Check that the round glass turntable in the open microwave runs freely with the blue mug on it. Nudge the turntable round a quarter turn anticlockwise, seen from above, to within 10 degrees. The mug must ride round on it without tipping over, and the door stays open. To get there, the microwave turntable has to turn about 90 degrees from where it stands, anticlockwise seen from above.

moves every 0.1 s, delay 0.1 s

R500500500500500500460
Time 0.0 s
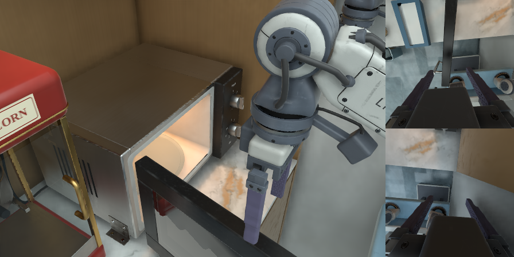C536 R586596426500600500553500585080e631565378 L525591326500600500554500584080e582565298

R495502497501498501460
R488506494502496503460
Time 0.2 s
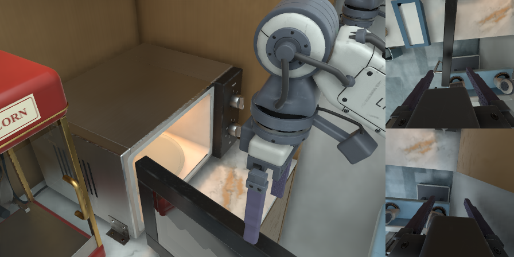C536 R585596426499600501552500585031e631565378 L525591326500600500554500584080e582565298

R477512488505493505460
R466518484507489507500
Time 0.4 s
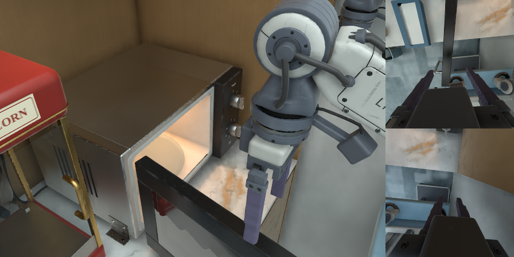C536 R583598424497600502550499587001e632565377 L525591326500600500554500584080e582565298

R456523479509487510500
R448526476509486512500
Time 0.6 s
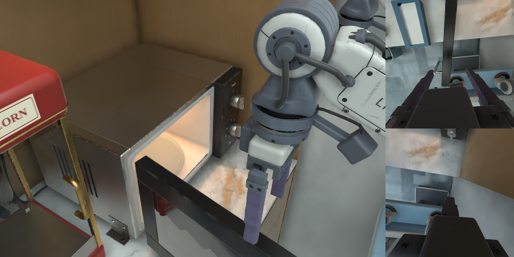C536 R577601421493600507544497590000e634565375 L525591326500600500554500584080e581565298

R444528474509486513500
R442529474509487514500
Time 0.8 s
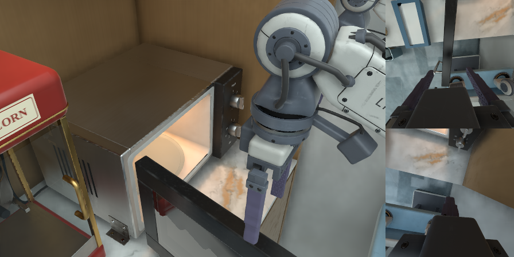C536 R568605417486598511537495593000e636565373 L525591326500600500554500584080e582565298

R441529474508489514500
R440529474508490514500
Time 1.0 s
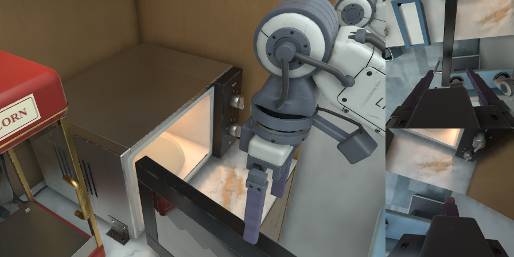C536 R556611412476596515530493595000e637565373 L525591326500600500554500584080e582565298

R439529475507492515500
R439529477506493515500
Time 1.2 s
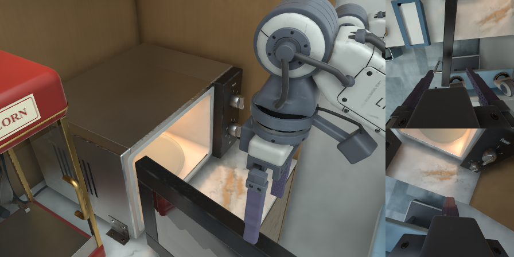C536 R546616408468593518527491596000e637565374 L525591326500600500554500584080e582565298

R438529478505495515500
R438529480505496515500
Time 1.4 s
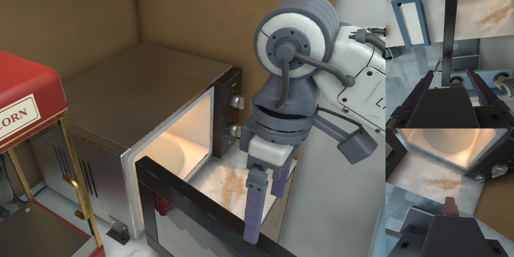C536 R539619406462590519525490596000e634565375 L525591326500600500554500584080e582565298

R437529482504497516500
R436528484503498516500
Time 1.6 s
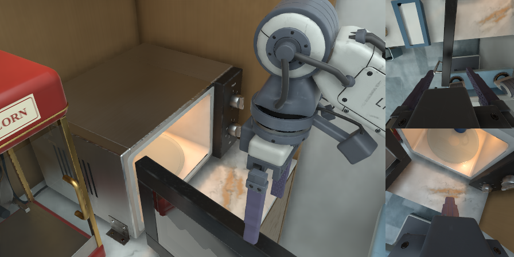C536 R527625402453586521524490597000e630565376 L525591326500600500554500584080e582565298

R435528487501499517500
R435528490500500517500
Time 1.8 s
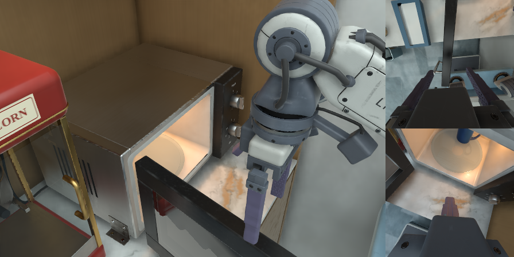C536 R516630400445581521525491597000e625565376 L525591326500600500554500584080e582565298

R438526495499501517500
R444523499498502516500
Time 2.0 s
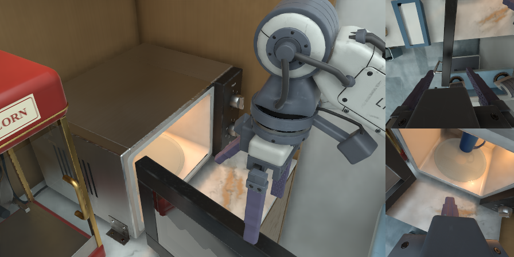C536 R509633399440577521525493596000e618567377 L525591326500600500554500584080e582565298

R453518502498502513500
R464514504498502511500
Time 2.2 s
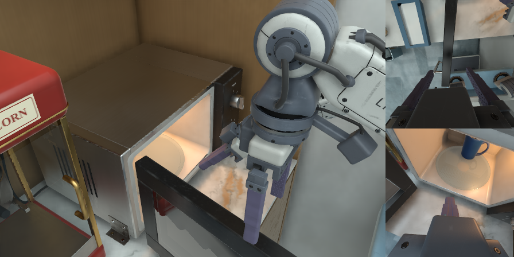C536 R499637399433572521527497596000e612568377 L525591326500600500554500584080e582565298

R475509504498501508500
hold
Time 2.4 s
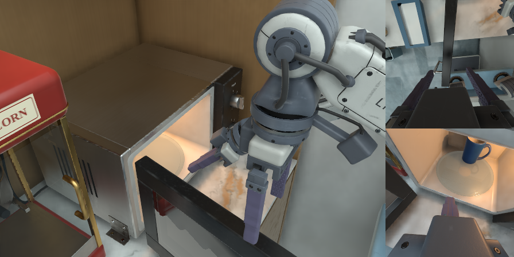C536 R495638400431569521528499596000e608569378 L525591326500600500554500584080e582565298

hold
hold
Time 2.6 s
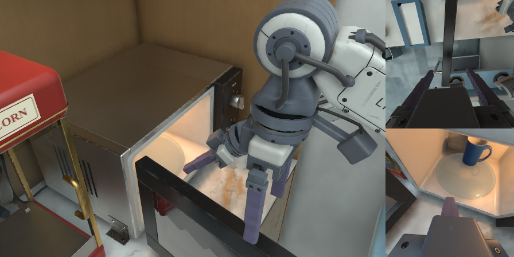C536 R495638400430568520528500596000e608569378 L525591326500600500554500584080e582565298

hold
R498501501
R490503501
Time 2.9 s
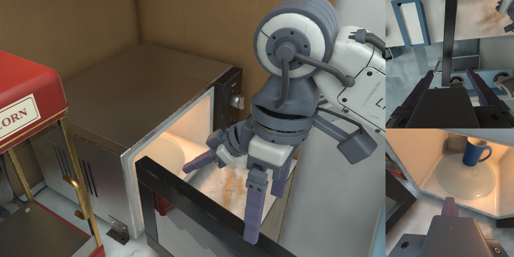C536 R494639400430568520528500596000e607569378 L525591326500600500554500584080e582565298

R479507503
R465512504
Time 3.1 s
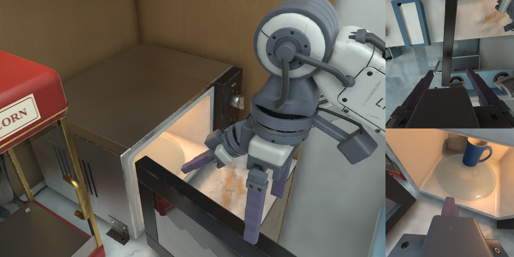C536 R492639400430568520528500596000e605570379 L525591326500600500554500584080e581565298

R454516505
R448520506
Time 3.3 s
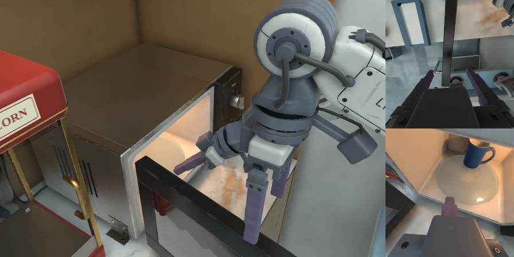C536 R485642401430568520528500596000e598573379 L525591326500600500554500584080e582565298

R446522507
R450523507
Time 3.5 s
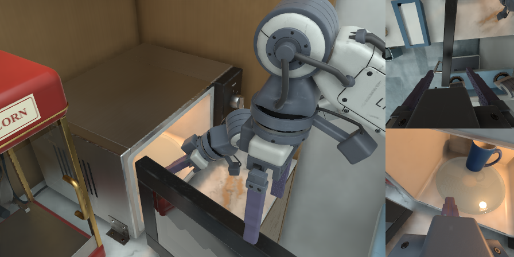C536 R477645402430569520528500596000e590578380 L525591326500600500554500584080e582565298

R456523507
R466520506
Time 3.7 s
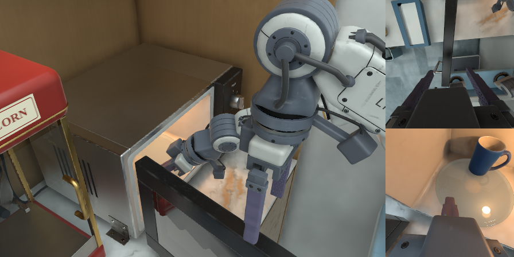C536 R469649403430569520528500596000e583583381 L525591326500600500554500584080e582565298

R476517504
R486514503
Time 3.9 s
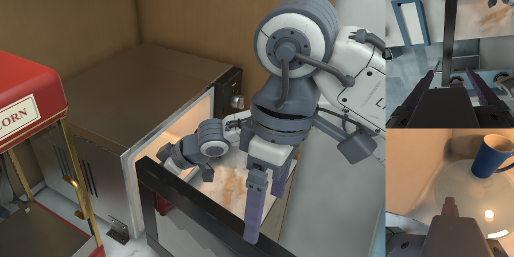C536 R464653404430568520528500596000e579587382 L525591326500600500554500584080e582565298

R494512501
hold
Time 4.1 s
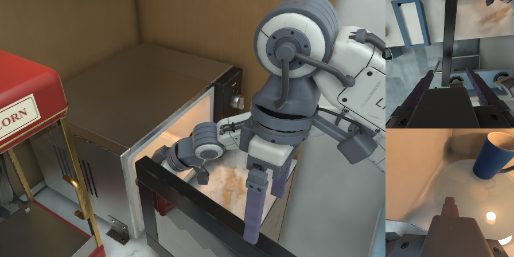C536 R463654404430568520528500596000e577588382 L525591326500600500554500584080e582565298

R500504500500501500500
hold
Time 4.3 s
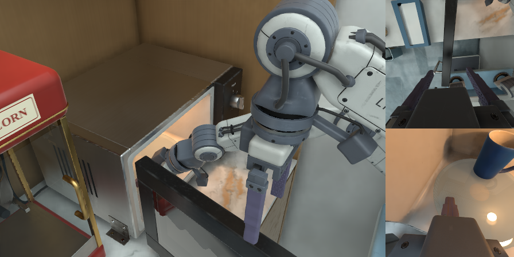C536 R463654404430568521528500596000e577589382 L525591326500600500554500584080e582565298

hold
hold
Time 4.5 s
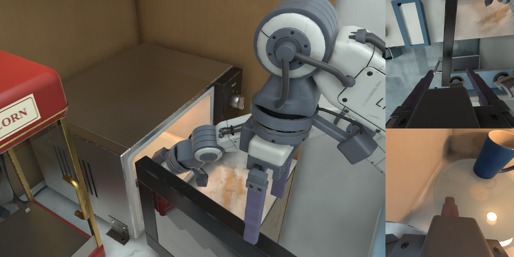C536 R463654404430568521529500596000e577589382 L525591326500600500554500584080e582565298

hold
R501503500
R503504501
R507504502500501499500
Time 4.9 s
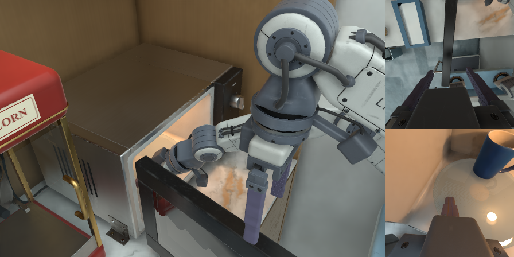C536 R463654404430568521529500596000e577589382 L525591326500600500554500584080e582565298

R513504503500502499500
R518504506500503499500
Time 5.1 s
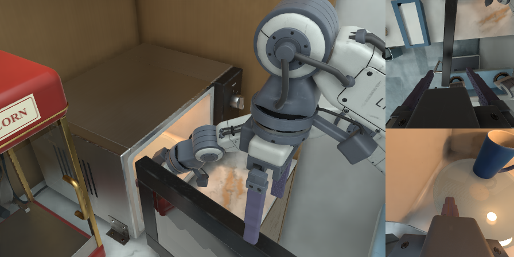C536 R463654404430568521529500596000e578588382 L525591326500600500554500584080e582565298

R524504510500504499500
R527505513500505499500
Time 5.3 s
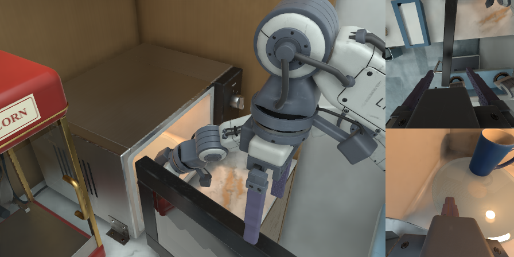C536 R466654405430568523531500595000e580586382 L525591326500600500554500584080e582565298

R528505517500506499500
R527505519500506499500
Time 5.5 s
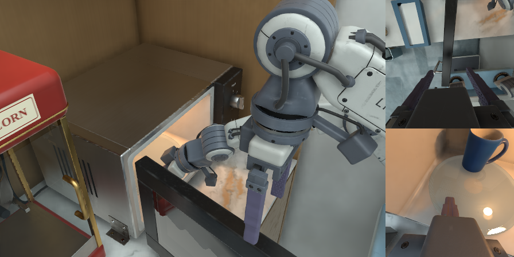C536 R470654407430567524533500594000e583583382 L525591326500600500554500584080e581565298

R525504522499506499500
R523504525499506499500
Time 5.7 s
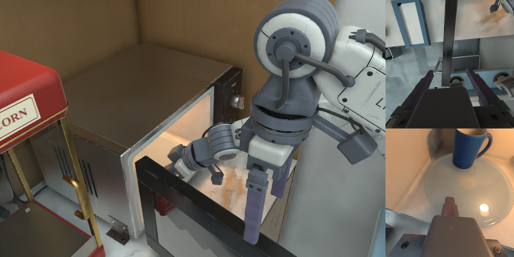C536 R474654410431567527536500593000e585582383 L525591326500600500554500584080e581565298

R520505527500506499500
R517505529500506498500
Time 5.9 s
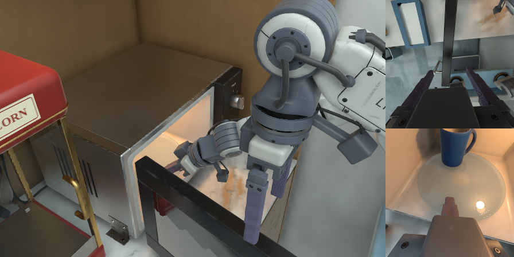C536 R478654415432567529539500592000e587580384 L525591326500600500554500584080e581565298

R515504530500506498500
R511505531500506498500
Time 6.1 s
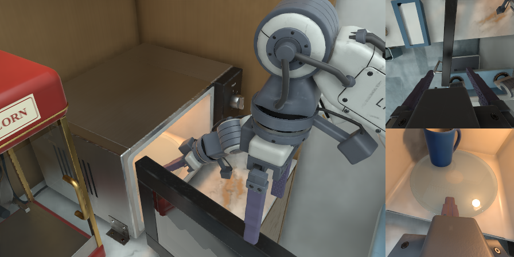C536 R481654420433567531542500591000e588580385 L525591326500600500554500584080e582565298

R508504532500506499500
R505505531500506499500
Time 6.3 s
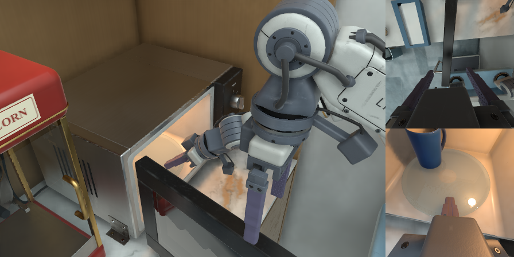C536 R482654424434568533545500589000e588580387 L525591326500600500554500584080e582565298

R503505529499506499500
R501504524
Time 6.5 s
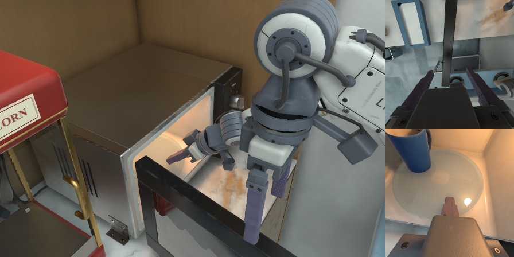C536 R482654428435567535547500588000e588581388 L525591326500600500554500584080e582565298

R500505519499504499500
R500505513
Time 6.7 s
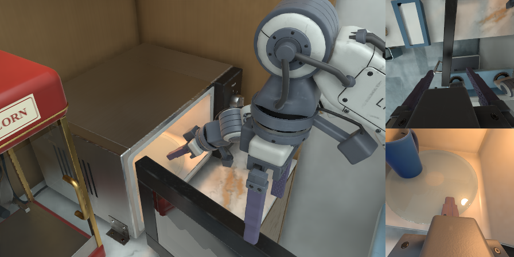C536 R482654432436568536549500587000e587581390 L525591326500600500554500584080e582565298

hold
hold
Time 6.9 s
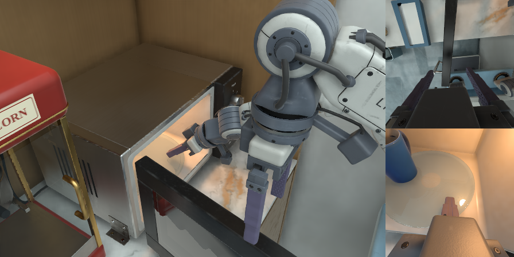C536 R482654434436568537550500587000e587582390 L525591326500600500554500584080e582565298

hold
hold
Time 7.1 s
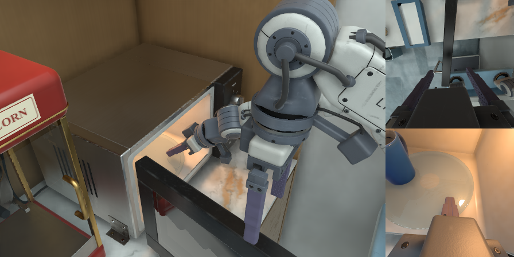C536 R482654434436567537550500586000e587582390 L525591326500600500554500584080e582565298

R502498500500500500500
R504496499
R512489495
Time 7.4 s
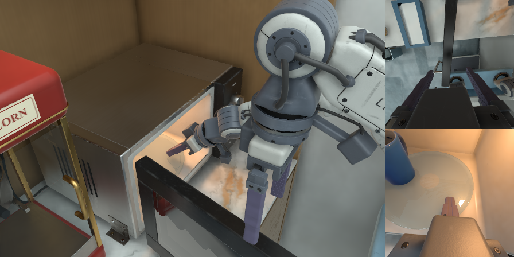C536 R482654434436567537550500586000e587582390 L525591326500600500554500584080e582565298

R521483489500501500540
R534480480500501499540
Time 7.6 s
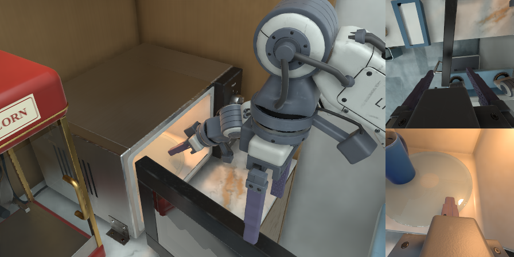C536 R485652433436567537550501586016e590579389 L525591326500600500554500584080e581565298

R545481473499500498540
R553483469499500497540
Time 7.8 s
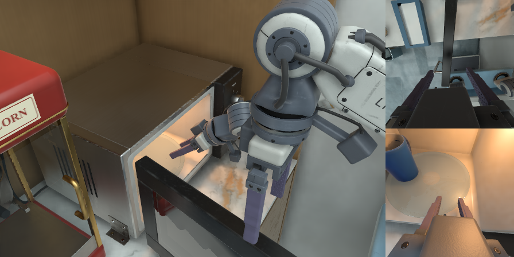C536 R493648428437568537551500586071e596575386 L525591326500600500554500584080e581565298

R557486467499499497500
R559488466
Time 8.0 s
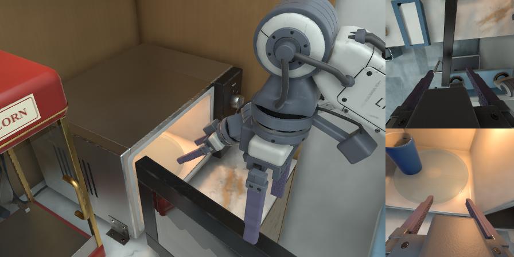C536 R502646423438569536550500586080e604571383 L525591326500600500554500584080e581565298

R558488466499499498500
R553489468
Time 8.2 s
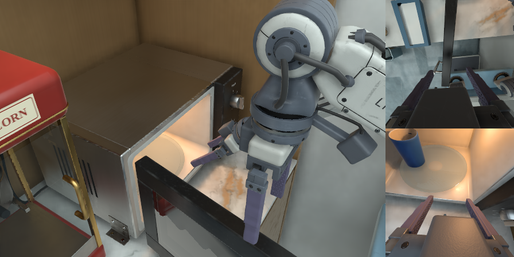C536 R509644419438569536550500587080e613568380 L525591326500600500554500584080e581565298

R546491472500498499500
R537493478
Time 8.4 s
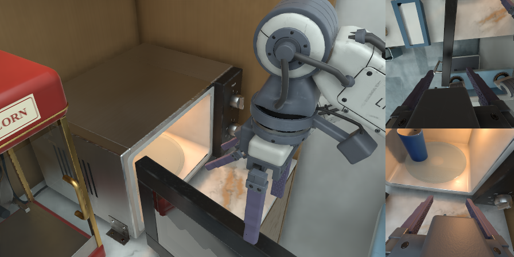C536 R517642414438570536549500587080e622566378 L525591326500600500554500584080e581565298

R528495484500498500500
R517497490
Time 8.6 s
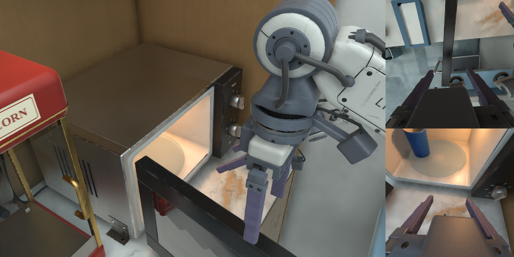C536 R523641411437570535548500588080e628565376 L525591326500600500554500584080e581565298

hold
hold
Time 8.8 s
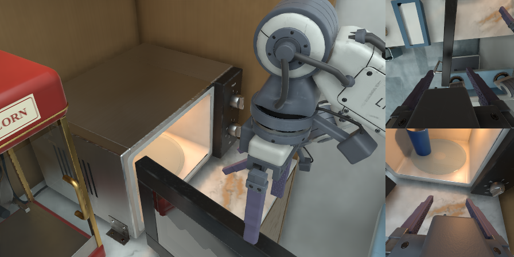C536 R524641410437569535548500588080e630565376 L525591326500600500554500584080e581565298

R501500499
hold
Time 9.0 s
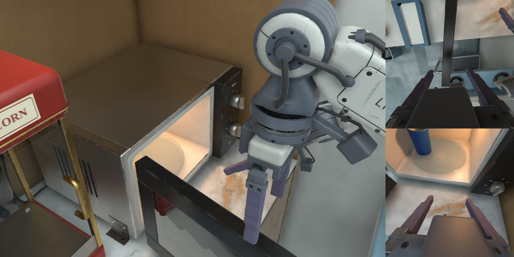C536 R525641410437570534548500588080e630565376 L525591326500600500554500584080e581565298

hold
hold
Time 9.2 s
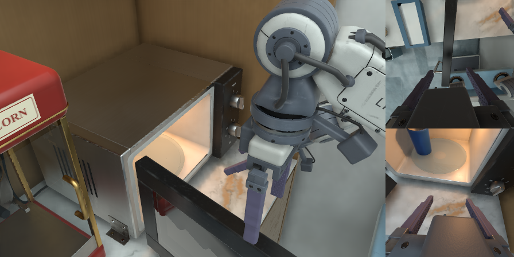C536 R525641410437570534548500588080e630565376 L525591326500600500554500584080e582565298

hold
hold
